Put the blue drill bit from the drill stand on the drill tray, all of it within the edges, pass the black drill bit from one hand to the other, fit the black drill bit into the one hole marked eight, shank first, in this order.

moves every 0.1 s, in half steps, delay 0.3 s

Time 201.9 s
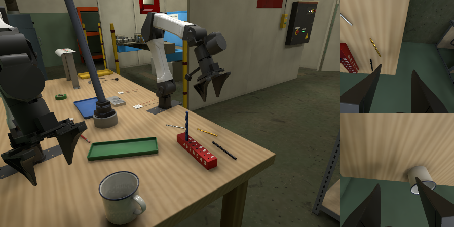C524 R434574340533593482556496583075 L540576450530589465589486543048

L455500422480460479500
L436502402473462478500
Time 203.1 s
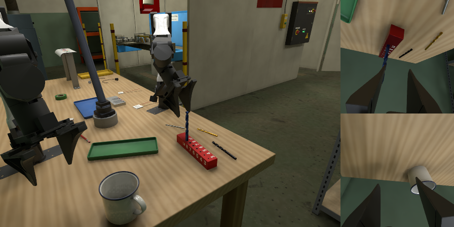C524 R434574340533593482556496583075 L508577415551567447576493565048

hold
hold
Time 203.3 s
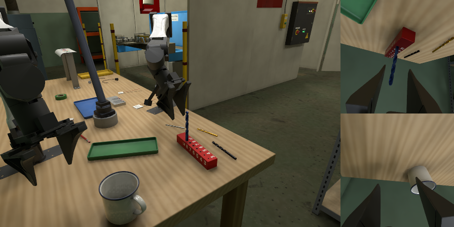C524 R434574340533593482556496583075 L504577412552565444575496566048

L504508498499496497488
L513496485498500492500
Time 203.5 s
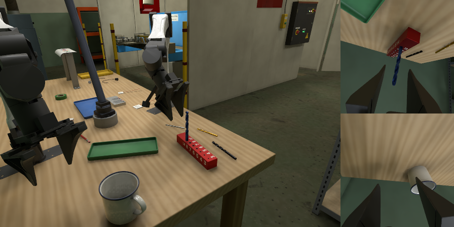C524 R434574340533593482556496583075 L504577411553564444574498567048

L527484469495502488500
L534486452496504486500
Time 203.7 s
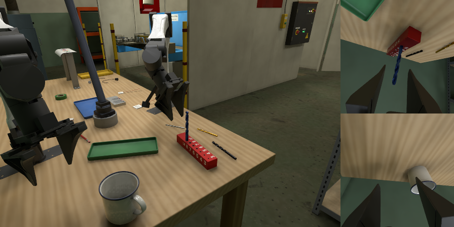C524 R434574340533593482556496583075 L504577411553563444574498568039

L540490442497506489500
L543498440
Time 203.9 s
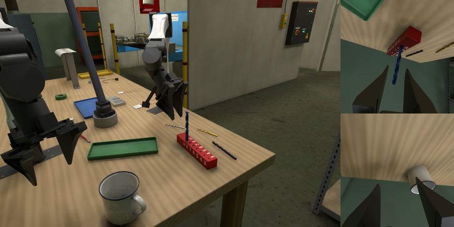C524 R434574340533593482556496583075 L505577411554563444574498567036

L541502443496502495500
L531506453497502498500
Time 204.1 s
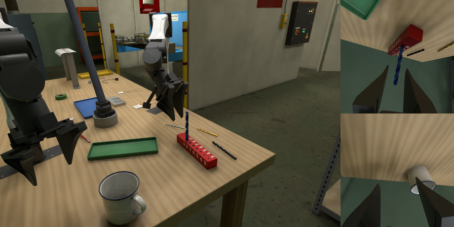C524 R434574340533593482556496583075 L508577408555562444574494567036

L522506462
hold
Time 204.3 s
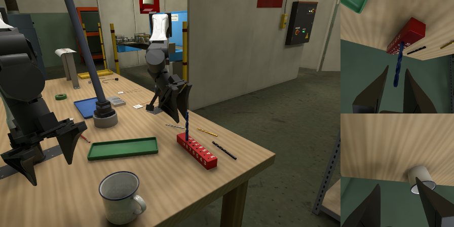C524 R434574340533593482556496583075 L510578405556561444574494567036

L508496474496502500500
hold
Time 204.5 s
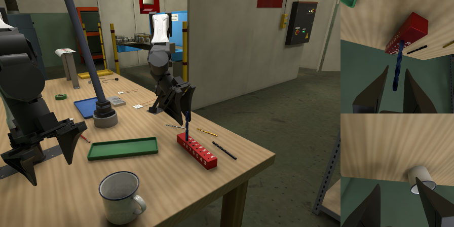C524 R434574340533593482556496583075 L512579404557561445573493567036

hold
L504492481496502500464
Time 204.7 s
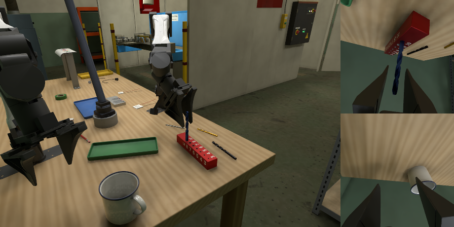C524 R434574340533593482556496583075 L513580403557561445574493567036

hold
hold
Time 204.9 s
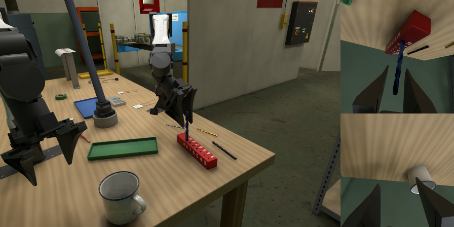C524 R434574340533593482556496583075 L513580403557561444574493567036

hold
L502492485497502501500
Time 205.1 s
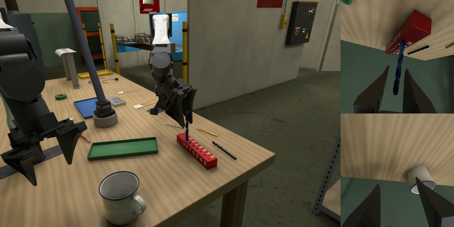C524 R434574340533593482556496583075 L513580403557561444574493567012

L503486495499502502500
L502478505502502501500
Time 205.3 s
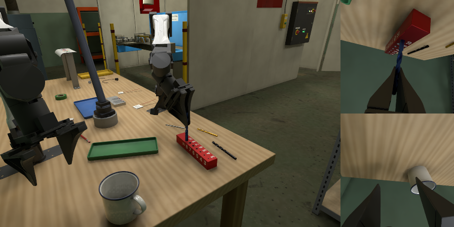C524 R434574340533593482556496583075 L513580403557561444574492567009

L501470507503502502500
L500460509
L499452511503500502500
L500446512
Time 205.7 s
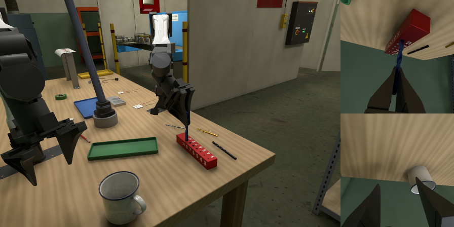C524 R434574340533593482556496583075 L513579403557561445574492567009

L499436511501500503500
L498428508498500503500
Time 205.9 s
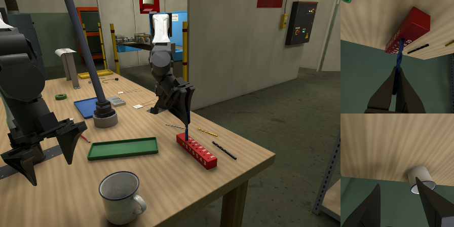C524 R434574340533593482556496583075 L513577403557561445574492567009

L498428503496500502500
L497432501494500503500
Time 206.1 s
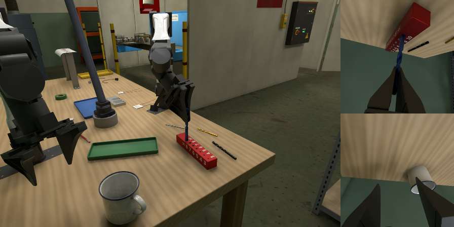C524 R434574340533593482556496583075 L513575403557562445574492567009

L497446498492500502500
L497458498
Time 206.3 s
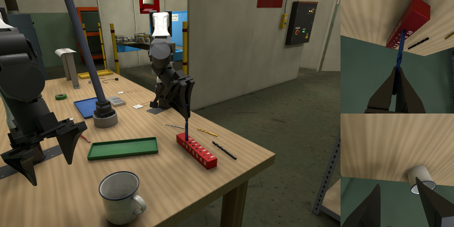C524 R434574340533593482556496583075 L513570403557562446574491567009

hold
hold
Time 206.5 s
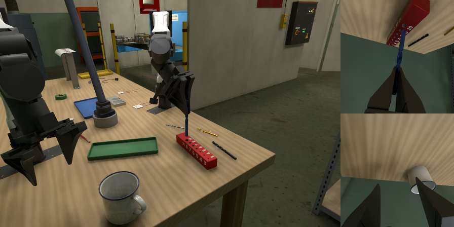C524 R434574340533593482556496583075 L513568403556562445574492567009

L487492499498498512500
L473508503502496524500
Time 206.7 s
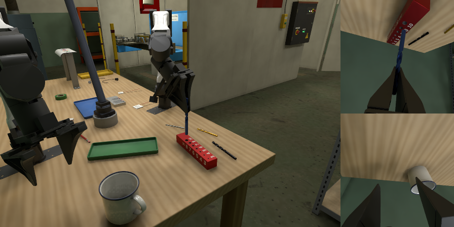C524 R434574340533593482556496583075 L513568403556562445574491567009

L459514504504494537500
L448512503506494547500
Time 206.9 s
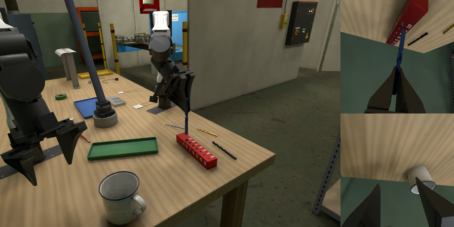C524 R434574340533593482556496583075 L513568404556562446574491567009

L440510501504492553500
L436508499506490559500
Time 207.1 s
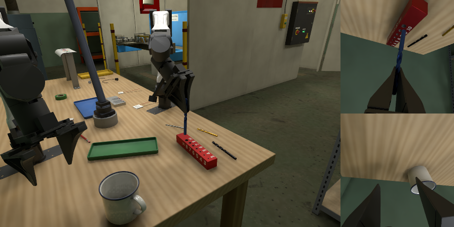C524 R434574340533593482556496583075 L510569404552567447574496567009

L434508499507486561500
L431508500508484562500
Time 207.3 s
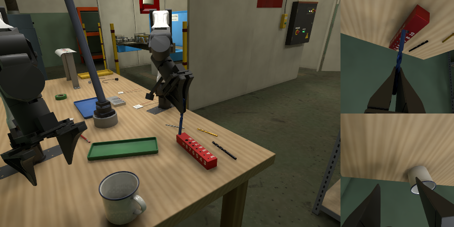C524 R434574340533593482556496583075 L507569404547571447574501568009

L431512500511480561500
L430514502514478561500
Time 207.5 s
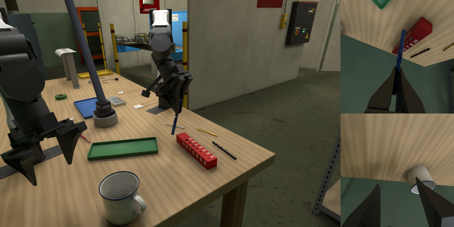C524 R434574340533593482556496583075 L504569404539576449572509569009

L432516503516476562500
L433516501517476560500
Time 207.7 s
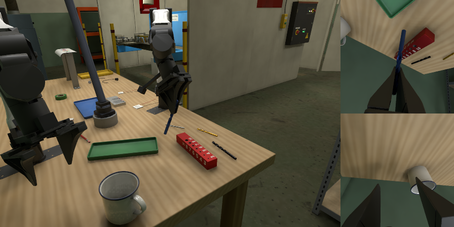C524 R434574340533593482556496583075 L499570404531581451568517571009

L436514500518474558500
L436514499518472558500
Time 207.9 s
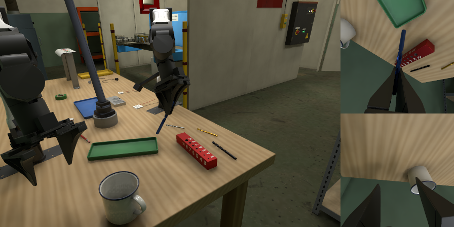C524 R434574340533593482556496583075 L495571404523586455563522574009

L436514496520470557500
L436514496521470556500
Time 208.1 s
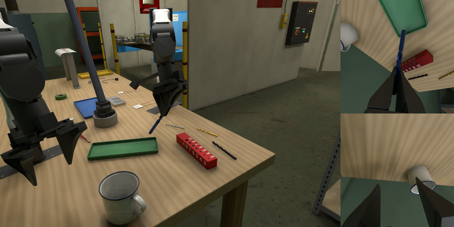C524 R434574340533593482556496583075 L491573404514590459557527578009

L437516494524468555500
L436518496524468555500
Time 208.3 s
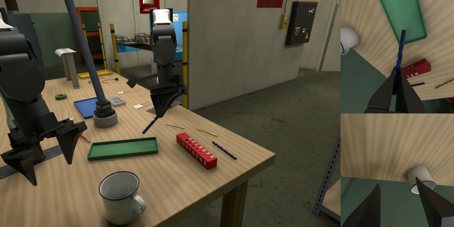C524 R434574340533593482556496583075 L486574404504593464547530583009

L435520498525468553500
L434522499528468552500
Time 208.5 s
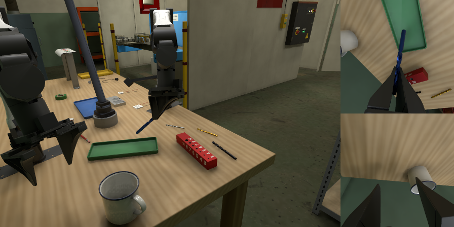C524 R434574340533593482556496583075 L484576404498595468541530586009

L432530503530466552500
L429540508534466549500
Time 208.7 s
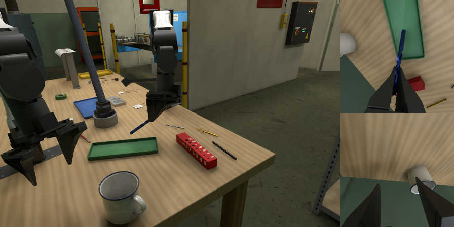C524 R434574340533593482556496583075 L480578404490596473533529590009

L431542505534466549500
L433544501534466549500
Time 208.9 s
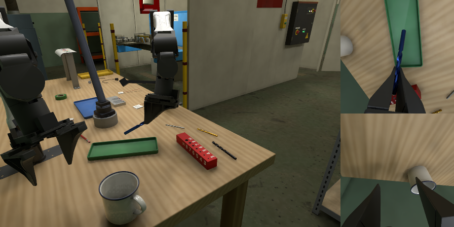C524 R434574340533593482556496583075 L476579404482596477524527593009

L436546500533468546500
L436546499533470544500
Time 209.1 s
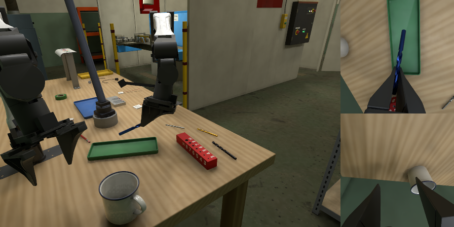C524 R434574340533593482556496583075 L472582404475595482516523596009

L441544499531472538500
L446542502528476532500
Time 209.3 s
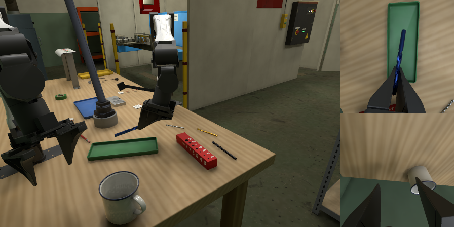C524 R434574340533593482556496583075 L469585404467594487507516598009

L454538504524482527500
L462530506519488520500
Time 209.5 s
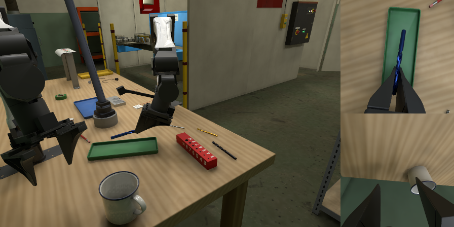C524 R434574340533593482556496583075 L465589404460591492498508600009

L472522505513492517500
hold
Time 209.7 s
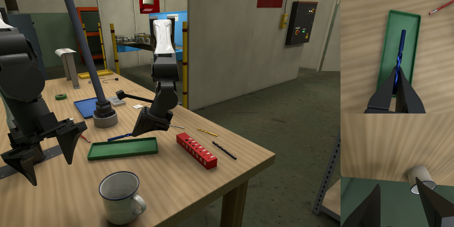C524 R434574340533593482556496583075 L463591405457590495495504600009

hold
hold
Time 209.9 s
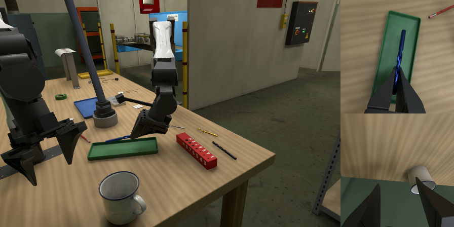C524 R434574340533593482556496583075 L462592405454589496493500600009

L484516496501498507500
L484524491498498508500
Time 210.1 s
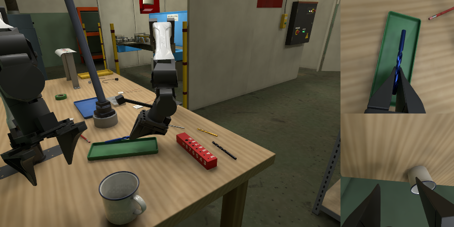C524 R434574340533593482556496583075 L462592405453588496492500600009

L482538492498500508500
L479548497
